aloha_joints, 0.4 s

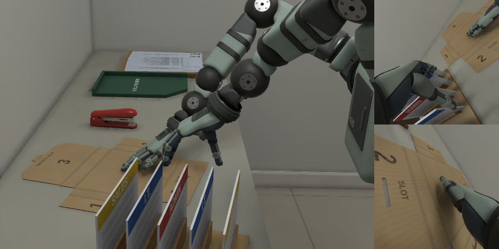R joints 119 19 24 98 5 7 -37, 568 -124 -13, 0 7 -100, 91 42 2, 26, tips 46 87 63, 22 120 80, 5 131 83, -14 122 81. L joints 152 19 43 128 47 2 8, 459 118 156, 0 0 -100, -100 0 0, 81, tips 13 10 103, 18 -89 104, 3 -89 105, -11 -90 102. Torso joints 589. Base. Camera 386 961 579, 10 -92 -38, -99 -11 3
[2.653, 0.340, 0.759, 2.228, 0.813, 0.028, 0.132, 1.00, 0.013, 0.010, 0.103, 0.018, -0.089, 0.104, 0.003, -0.089, 0.105, -0.011, -0.090, 0.102, 2.085, 0.335, 0.411, 1.718, 0.086, 0.130, -0.653, 0.32, 0.046, 0.087, 0.063, 0.022, 0.120, 0.080, 0.005, 0.131, 0.083, -0.014, 0.122, 0.081, 0.589, 0.000, 0.000, 0.000]

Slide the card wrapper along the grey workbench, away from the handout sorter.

[2.652, 0.339, 0.759, 2.226, 0.813, 0.028, 0.132, 1.00, 0.013, 0.010, 0.103, 0.018, -0.089, 0.104, 0.003, -0.089, 0.105, -0.011, -0.090, 0.102, 2.167, 0.464, 0.311, 1.899, 0.032, 0.182, -0.767, 0.27, 0.047, 0.087, 0.063, 0.022, 0.120, 0.081, 0.002, 0.123, 0.092, -0.015, 0.119, 0.084, 0.588, 0.000, 0.000, 0.000]
